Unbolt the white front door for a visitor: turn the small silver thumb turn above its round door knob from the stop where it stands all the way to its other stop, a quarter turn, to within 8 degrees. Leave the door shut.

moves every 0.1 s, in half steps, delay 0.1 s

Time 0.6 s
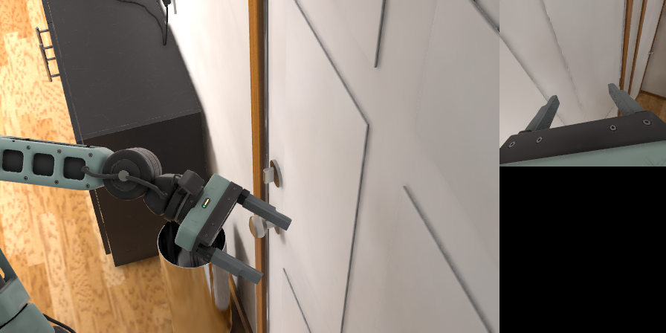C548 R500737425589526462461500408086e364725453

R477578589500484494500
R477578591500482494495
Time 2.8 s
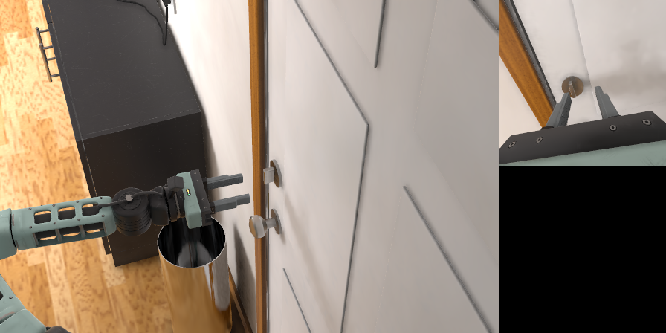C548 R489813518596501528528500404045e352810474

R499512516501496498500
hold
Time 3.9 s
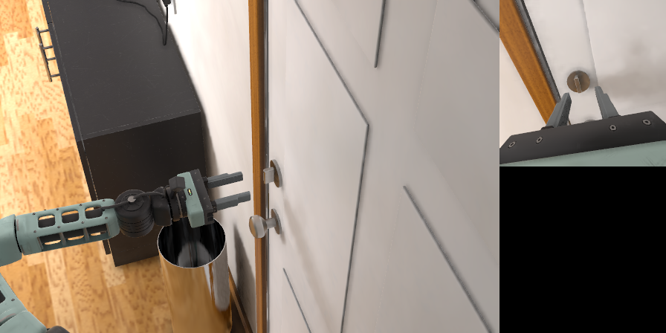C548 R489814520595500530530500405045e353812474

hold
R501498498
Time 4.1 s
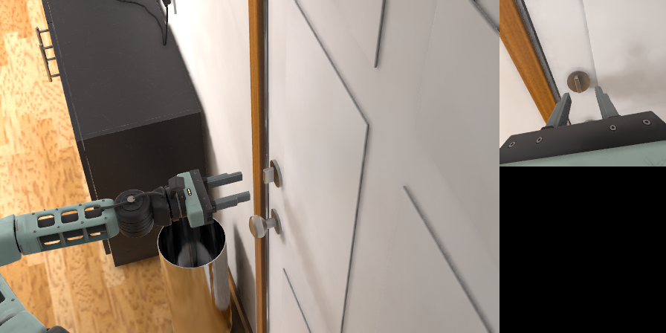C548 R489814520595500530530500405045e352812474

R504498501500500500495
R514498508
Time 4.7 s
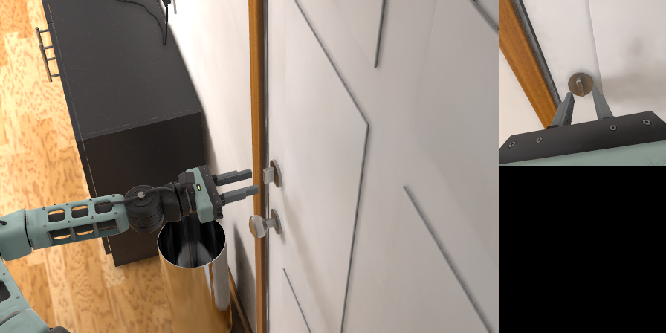C548 R496814524595500530530500405030e359812479

R541498517
R529498509
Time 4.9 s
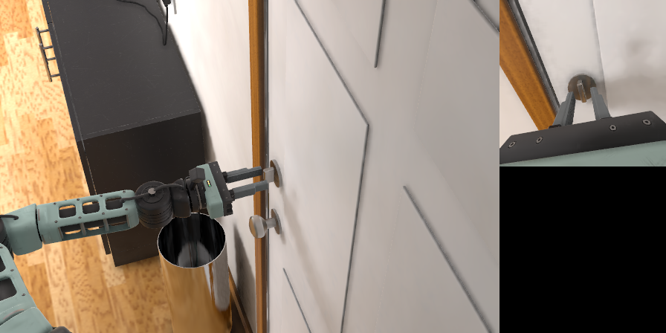C548 R500815526595500530530500405030e363811482

R517498505
R508498502
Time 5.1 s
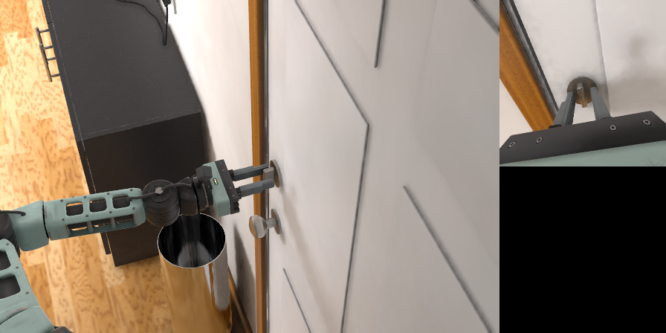C548 R503815527595500530530500405030e365811483

hold
hold
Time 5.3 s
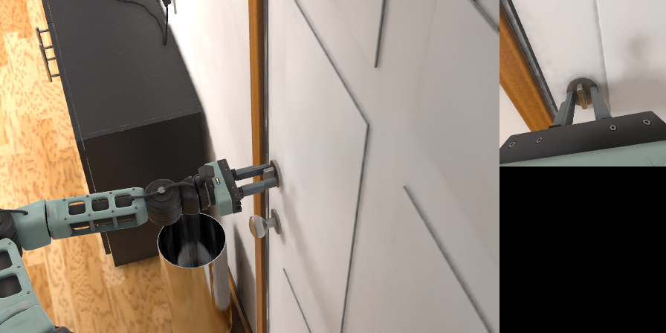C548 R503815527595500530530500405030e366811483

R499498498500500500470
hold
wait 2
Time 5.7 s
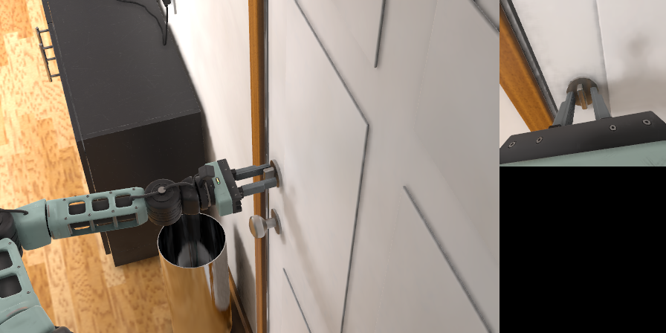C548 R503815527595500530530500405021e366811483

hold
hold
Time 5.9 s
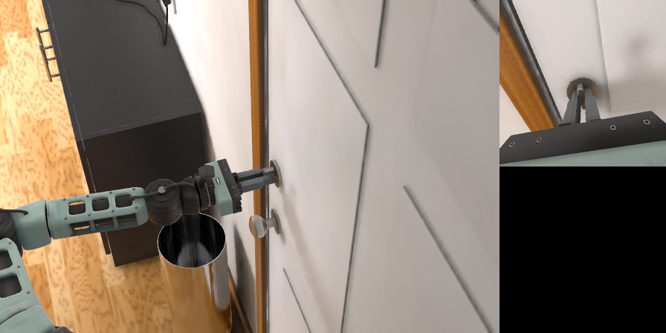C548 R503815527595500530530500405010e366811483

R499498498504500501500
R499498498523500507500
R499498498546500514500
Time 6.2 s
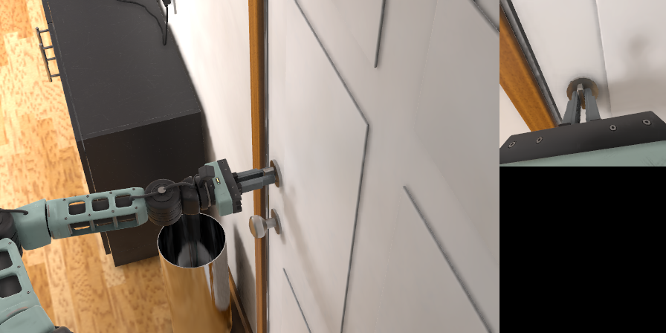C548 R503815527595500531530509405010e366811483

R499498498572500524500
R499498498593500530500
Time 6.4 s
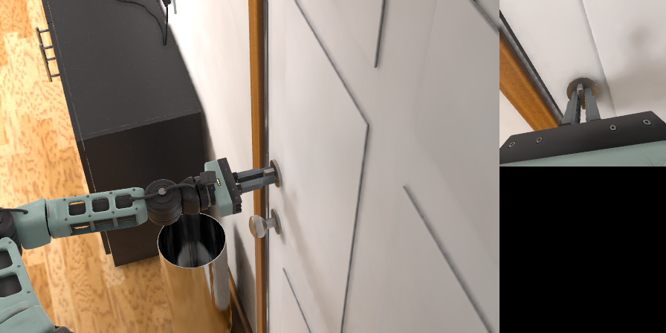C548 R503815527595500531529535411010e366810484

R499498498607500534500
R499498498614500539500
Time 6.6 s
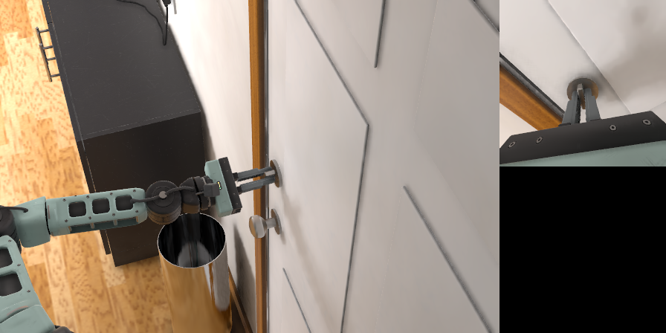C548 R503814527595500531523568430010e366808484

R499498498610500538500e502456509
R499498498602500535500
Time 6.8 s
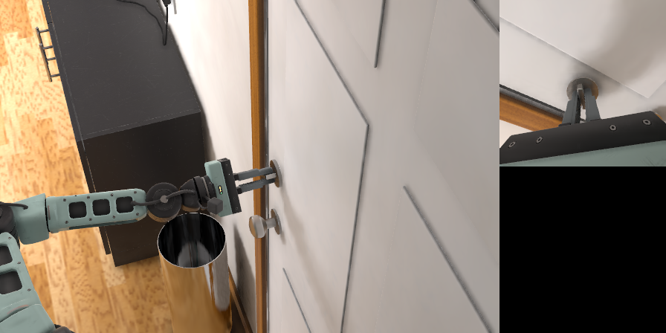C548 R503814527595500530513591460010e366805485

R499500496584500527500
R499500496564500522500e504454507
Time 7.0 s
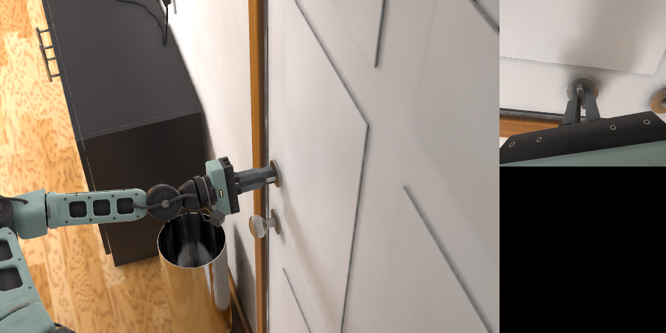C548 R503814527595500530505599485010e366801486

R499500496542500515500
R499500496524500509500
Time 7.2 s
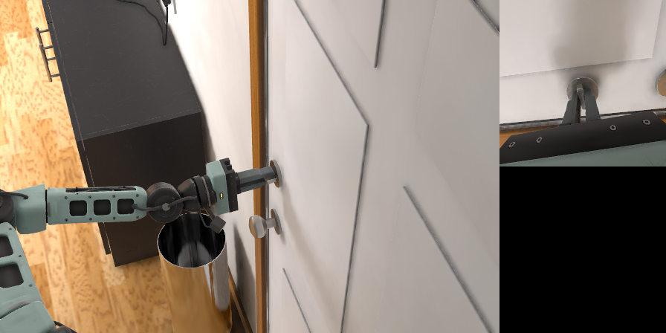C548 R503814527595500530501600499010e367797486

R499500496511500503500
hold
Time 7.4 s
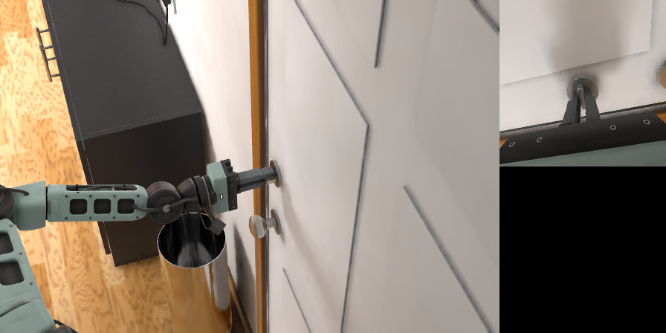C548 R503814527595500530500600501010e367796486

hold
R499500496502500501520
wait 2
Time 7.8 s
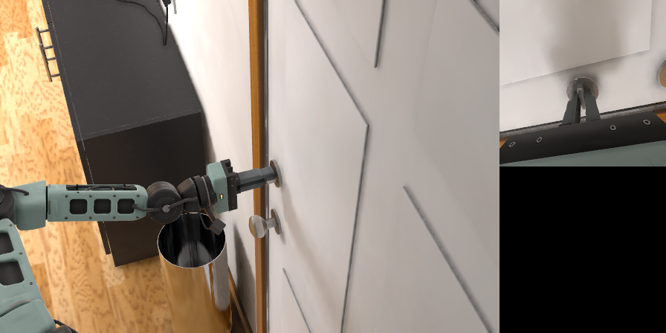C548 R503814527595500530500600501010e367796486

hold
R498496499502500501515
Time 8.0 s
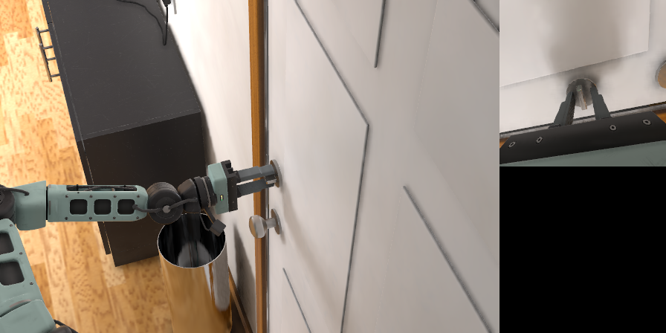C548 R503815527595500530500600501030e367795486

R487498496
R467498490500500500515
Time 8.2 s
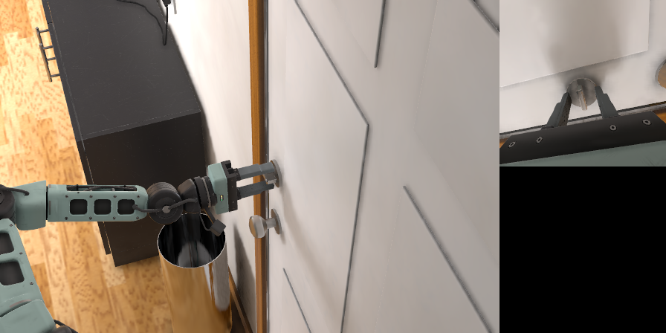C548 R502815526595500530499600502058e367795486

R439498479
R417496471500500500510
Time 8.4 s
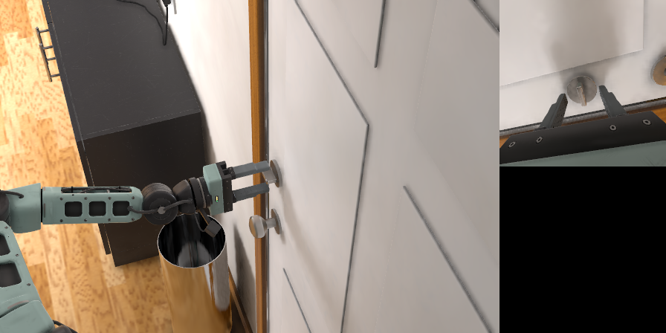C548 R498815525595500530499600501060e362797483

R404498467
R407498468
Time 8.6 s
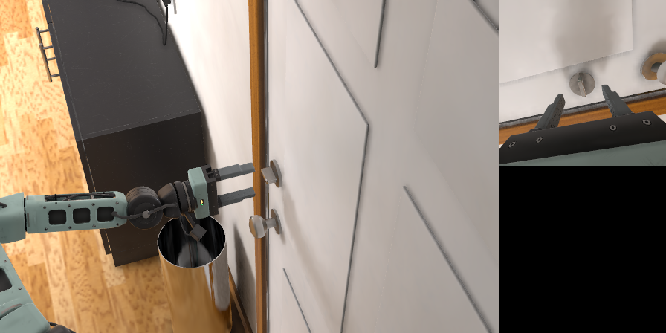C548 R486815522595500530499600502070e353801476

R427498474
R448496480
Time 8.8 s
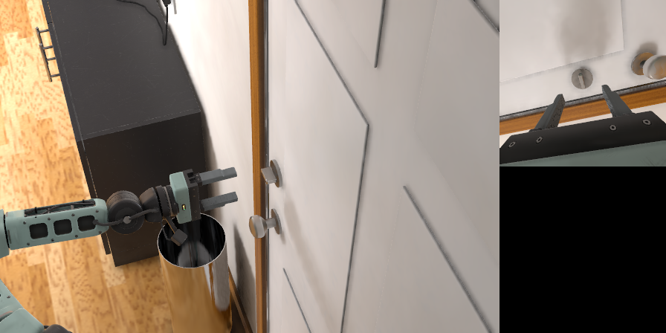C548 R479815519595500530499600502070e346809469

R472498489
R487498494
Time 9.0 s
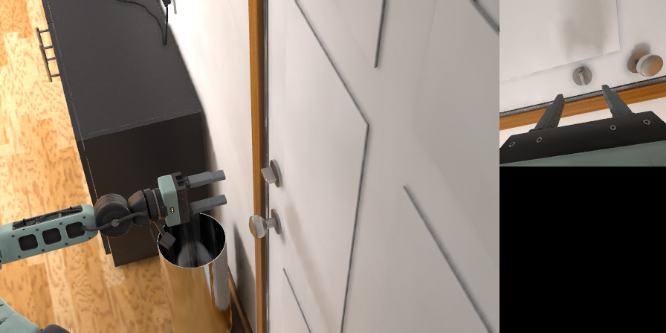C548 R477814519595500530499600502070e344814465

hold
hold
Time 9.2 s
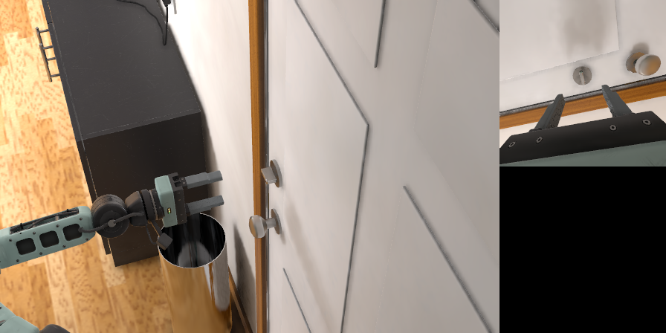C548 R477814518595500530499600502070e344815464

hold
hold
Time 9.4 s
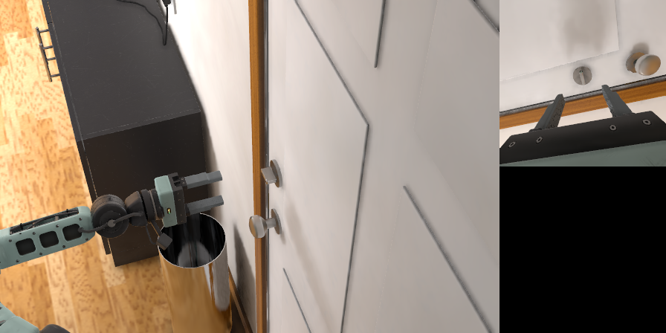C548 R477814518595500530499600502070e344815464

hold
R501500498
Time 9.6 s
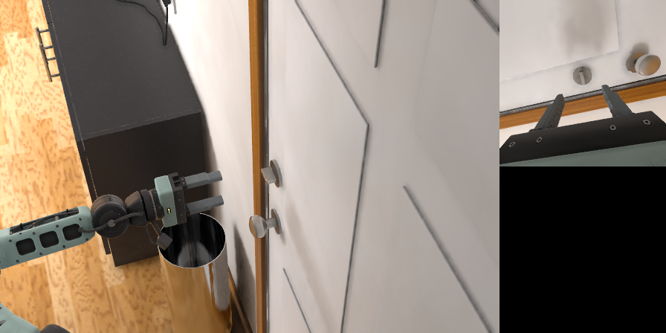C548 R477814519595500530499600502070e344815464

hold
hold
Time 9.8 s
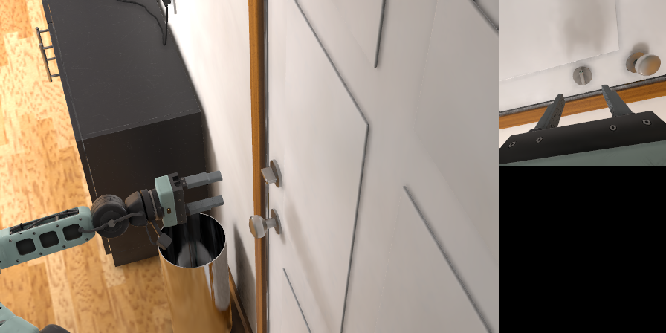C548 R477815518595500530499600502070e344815464

hold
hold
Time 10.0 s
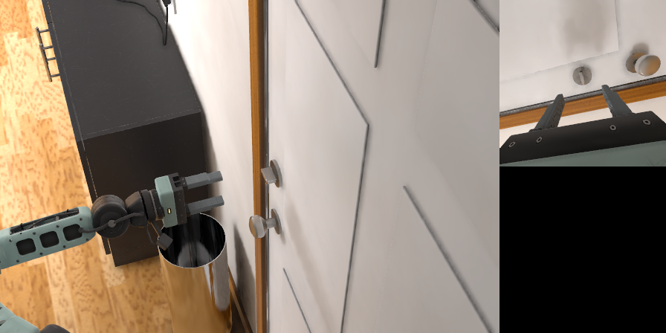C548 R477815518595500530499600502070e344815464

done
